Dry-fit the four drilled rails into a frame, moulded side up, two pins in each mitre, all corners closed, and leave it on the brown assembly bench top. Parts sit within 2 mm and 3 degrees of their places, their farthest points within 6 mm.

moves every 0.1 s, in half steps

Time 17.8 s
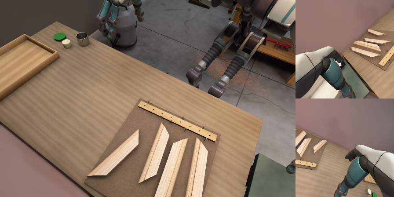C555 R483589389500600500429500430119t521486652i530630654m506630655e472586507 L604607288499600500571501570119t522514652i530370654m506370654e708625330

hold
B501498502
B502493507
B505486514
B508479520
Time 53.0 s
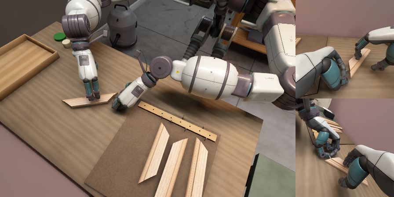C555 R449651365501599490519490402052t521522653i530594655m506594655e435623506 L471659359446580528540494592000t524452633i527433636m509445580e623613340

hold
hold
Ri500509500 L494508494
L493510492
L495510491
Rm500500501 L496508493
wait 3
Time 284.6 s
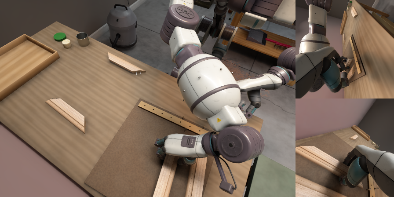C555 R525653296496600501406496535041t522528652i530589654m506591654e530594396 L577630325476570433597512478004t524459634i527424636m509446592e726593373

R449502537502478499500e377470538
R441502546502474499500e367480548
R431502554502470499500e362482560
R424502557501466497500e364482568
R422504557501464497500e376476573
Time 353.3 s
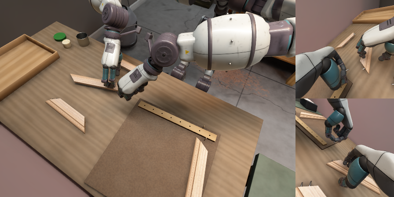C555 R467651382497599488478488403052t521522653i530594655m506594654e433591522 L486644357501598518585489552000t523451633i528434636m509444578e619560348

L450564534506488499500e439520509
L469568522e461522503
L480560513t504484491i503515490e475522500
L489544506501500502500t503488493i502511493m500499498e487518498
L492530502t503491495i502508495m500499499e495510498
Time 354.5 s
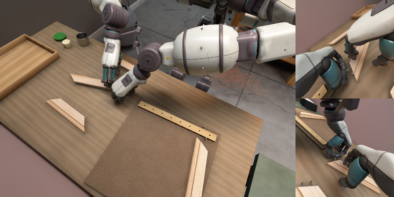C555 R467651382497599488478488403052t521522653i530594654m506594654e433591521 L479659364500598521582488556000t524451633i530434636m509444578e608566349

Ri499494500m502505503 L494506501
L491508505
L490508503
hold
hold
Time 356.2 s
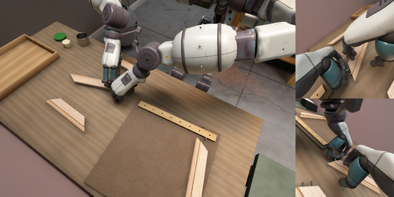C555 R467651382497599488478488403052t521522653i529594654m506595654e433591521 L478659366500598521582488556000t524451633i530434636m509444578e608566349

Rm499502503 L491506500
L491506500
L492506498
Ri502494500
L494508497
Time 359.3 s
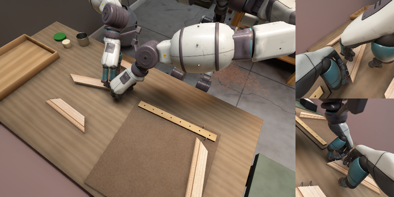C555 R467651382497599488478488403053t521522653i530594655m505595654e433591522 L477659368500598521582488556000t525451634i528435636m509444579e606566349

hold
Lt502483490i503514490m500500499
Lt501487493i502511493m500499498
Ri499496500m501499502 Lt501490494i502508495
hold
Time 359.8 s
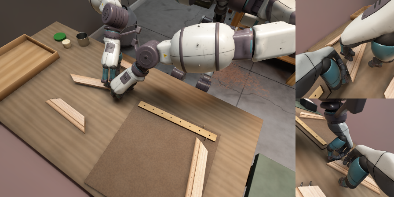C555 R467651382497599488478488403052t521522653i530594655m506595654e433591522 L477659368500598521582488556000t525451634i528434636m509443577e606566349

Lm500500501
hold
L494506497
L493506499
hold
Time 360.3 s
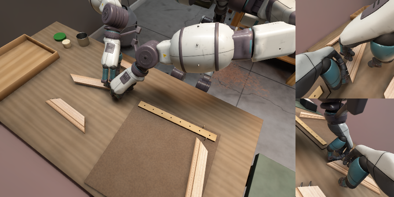C555 R467651382497599488478488403052t521522653i530594654m506595654e433591522 L477659368500598521582488556000t525451634i529434636m508443578e606566349

L493506499
hold
hold
L494506497
Ri498497501
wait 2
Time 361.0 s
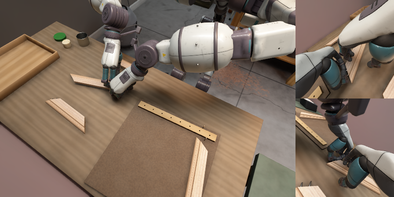C555 R467651382497599488478488403052t521522653i529594655m506595655e433591522 L477659368500598521582488556000t525451634i529434636m508443578e606566349

hold
Rm501499502
hold
Ri500497500
hold
L494506497
hold
L493506499
Ri500498500 L493506499
L493506499i500509494
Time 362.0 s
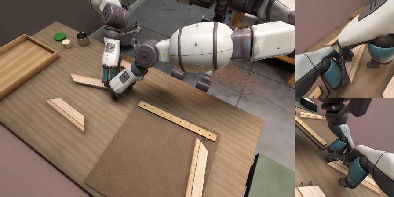C555 R467651382497599488478488403052t521522653i530594654m506594654e433591522 L477659369500598521582488556000t525451633i529434636m508443578e605566349

Lt502488493i501511493m500501501
Lt502488493i502510494m500501500
Lt502491495i502508495
Lt501490494i500509494
Rm500500502 Lt503488493i500511493
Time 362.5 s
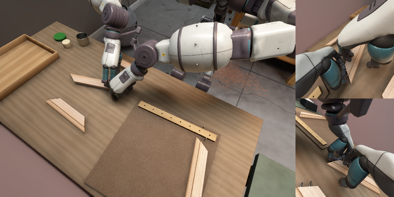C555 R467651382497599488478488403052t521522653i530594654m506594654e433591521 L476659369500598521582488556000t524451633i528434636m509444578e605566349

Li501510494
Ri500498501 L494506497t502490494i500509494
Ri500499501 Lt502488493i498512492
Lt503489494i501511494
hold
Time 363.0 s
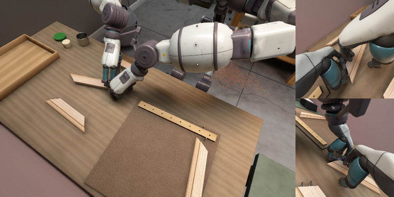C555 R467651382497599488478488403051t521522653i530593654m506594654e433591522 L477659369500598521582488557000t524450633i531434636m509444578e606566349

Rm500500503 Lt503487492i498513491
Lt503489494i501510494
Lt501496498i502504498
Lt499500500i502500500
Lt499501500i501499500
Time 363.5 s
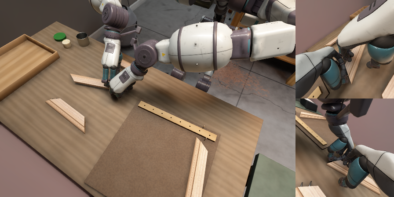C555 R467651382497599488478488403051t521522653i529593654m506594654e433591522 L476659369500598521582488556000t524451634i530434636m509444578e605566350

Ri501500501m499501502
Lt500502500i501498500
L494506497t500504500i500496500
Ri501501501 Lt500508500i499491499m500501504
Lt500510500i497489499m500501507
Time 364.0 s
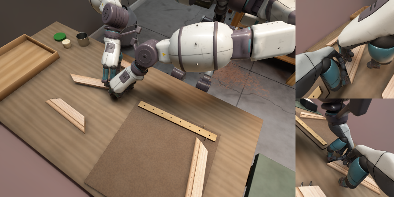C555 R467651382497599488478488403052t521522653i529594655m506594654e433591522 L477658369500598521582488556000t524456633i530428635m509445580e605566349

Lt500509500i497490499m500499509
Lt501504500i496494500m500500508
Lt501498500i497498500m500500507
Lt500497500i499503501m500501505
Lt500497500
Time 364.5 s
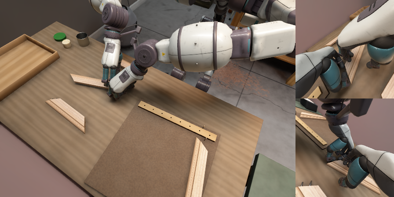C555 R467651382497599488478488403052t521522653i529594655m506595654e433591522 L476659369500598521582488556006t524460633i526422636m509446592e605566350

Li501504500
Lm500500501
Ri502501501 Li500501500
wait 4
L497508490
L501510486e504496500
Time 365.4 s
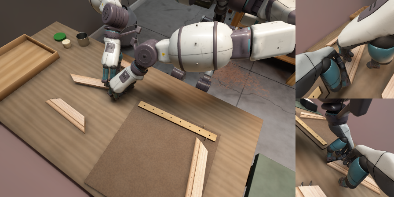C555 R467651382497599488478488403052t521522653i530594655m506595654e433591522 L477659369500598521582488556003t524459633i526424636m509446593e605566349

L505510479
L506508478
L507508480
L508508486
L511510494
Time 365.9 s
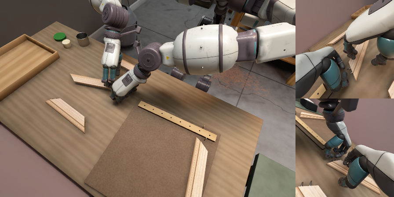C555 R467651382497599488478488403052t521522653i530594655m506595654e433591522 L480659365500598521582488556003t524459633i526424636m509446593e609566348

L513510502
L511510503
Ri502501501 L505510502
L499510503
Rm499499502 L493508504
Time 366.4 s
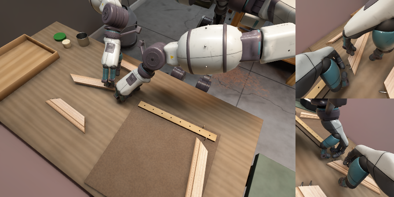C555 R467651382497599488478488403052t521522653i530594655m506595654e433591522 L483660367500598521582488556003t524459633i526424636m509446593e611566348

L489508504
L489508504
L490508503e489492506
L492508502e489492506
Le495496503
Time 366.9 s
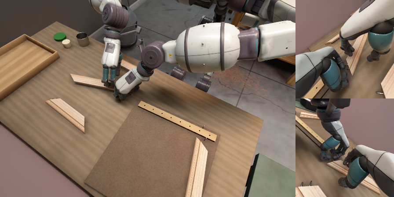C555 R467651382497599488478488403052t521522653i530594655m506594654e433591522 L482660369500598521582488556003t524459633i526425636m509446593e610564349

L491508500
hold
Rm498500502 Li500501499
hold
Ri503502501
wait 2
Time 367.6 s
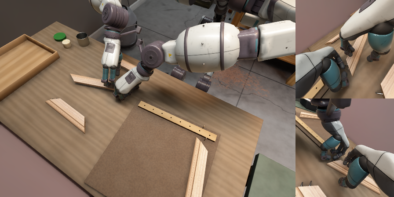C555 R467651382497599488478488403052t521522653i530594655m505594654e433591522 L482660369499598521582488557003t524459633i527425635m509446593e610564349

hold
Ri502502501 Li500500501
Rm500500502
L494510501
L493512504
Ri501502501 L494512506
L492512507
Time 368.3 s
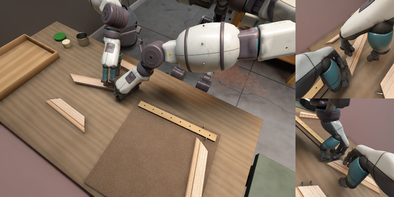C555 R467651382497599488477488403052t521522653i531594655m505594654e433591522 L482660369499598521582489557003t524459633i527425635m509446593e610564349

L490512508
Rm501501502 L490512508501502497500
hold
L489510508
hold
Ri500503501 Li500499501
Rm501501503
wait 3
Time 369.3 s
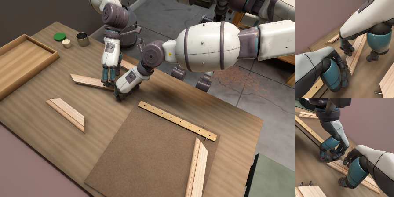C555 R467651382497599489477488403052t521522653i531594655m505594654e433591522 L482660370499598521581488557003t524459633i527425635m509446593e609564349

hold
Ri499503501 L488514507
Rm502501502
L487514509
hold
Rm501502502
L487514509
hold
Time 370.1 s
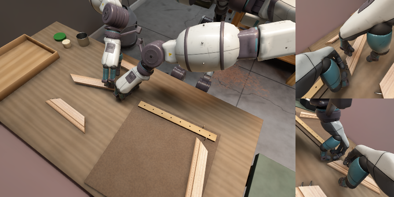C555 R467651382497599489477488403052t521522653i529594654m506594654e433591522 L482660370499598521581488558003t524459633i527425635m509446593e609564349

L486514512i500498502
Ri501502501m500503503
Ri502501501m500504503
Ri502499501m500505503
Rm500506504
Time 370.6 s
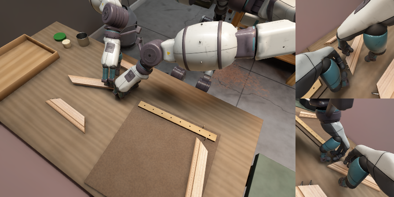C555 R467651383497599489477488403053t521522653i529598655m507591653e433591522 L481660371499598521581488557003t524459633i527426635m509446593e608565349

Ri502497501m499507504 Li499497502
Ri503496501m499508504
Ri503495500 Li499496502
Rm499509504
Ri502493500
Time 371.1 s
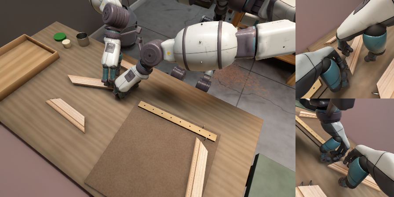C555 R467651383496599489477488403053t521522653i530598655m506592653e433591521 L481660371500598521582488557003t524459633i527425635m509446593e608565349

Ri501493500m499510505 Li499496501
Ri501492500
Ri501491499m499511505
Ri500490499m499512505
Ri500490499
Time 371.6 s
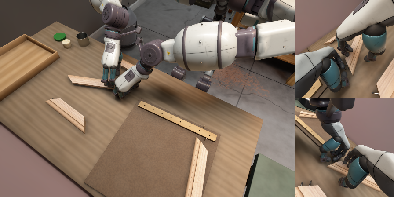C555 R467651382497599489477488403052t521522653i531598655m506591653e433591521 L481660371500598521582488557003t524459633i527425635m509446593e608565349

Ri500489499m499513505 L492510498
Rm499514506 L490510499i499497502
Ri500488499m500515506
Rm500516506 L492512498
Ri500487499
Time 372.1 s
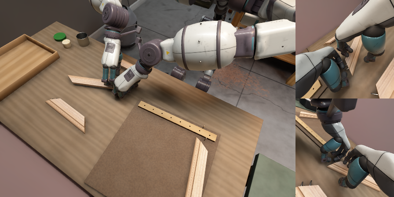C555 R467651383497599489477488403052t521522653i531597655m506591654e433591522 L481660372500598521582488556004t524459633i526423636m509446593e608565349

Rm500518506 L492512498
Ri499486499 Li500499501
Rm500520505
Ri499485498m500521505 L495512498
Ri499485498 Li500499501
Ri499484498m500520505 Li500500501
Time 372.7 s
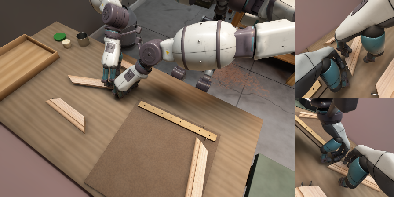C555 R467651382497599489477488403053t521522653i530596655m506594654e433591521 L481660372500598521582488557004t524459633i526423636m509446593e608565349

hold
hold
Ri500495499m500498500 Li500500501
Ri500509501m500488498
Rt500505500i500508501m500510496
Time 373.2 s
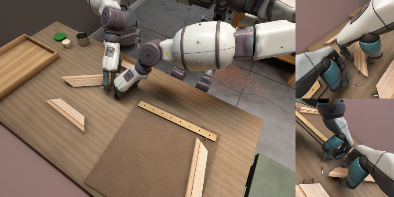C555 R467655383499600496477496403055t522521653i529584653m505609658e433590519 L480660372500598521582488556003t524459633i527425635m509446593e608564349

Rt501517498i500499500m500506497
Rt502526495i500489498m500502498
Rt502527494i500487497m500494499
Rt502526494i500484496
Rt501511498i500484498m500496501 Li499498501
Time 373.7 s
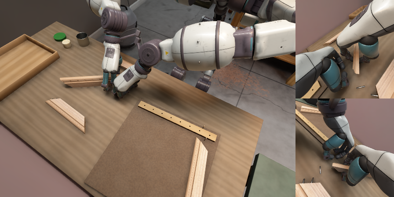C555 R467656383499600496478496403032t522543649i529579652m506611654e433591519 L480660372500598521582488556003t524459633i527426635m509446593e608564349

Rt501503501i500488499m500499501 L499508498
Rt500497502i500493500m500501500 L505500488
Rt500494502i500496500m500504500 L513486477
Rt499492502i500498500m500504500 L524464469
Rt499491502i500499500m500503500 L532444467i500501499e550474495
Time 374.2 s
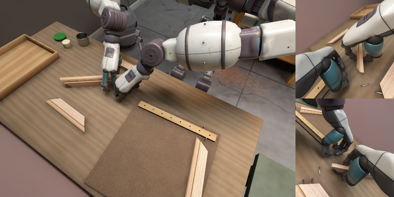C555 R467656383499600495477495403034t522540650i530576654m506613655e433591519 L483656368500598521582488556004t524459633i526424636m509446593e612563348

Ri500501500m500502500 L535438467e554468498
Rt500491502 L533444473e550470500
Rt500490503m500501500 L525460479
Ri500501501m500501500 L515474482
L506488490
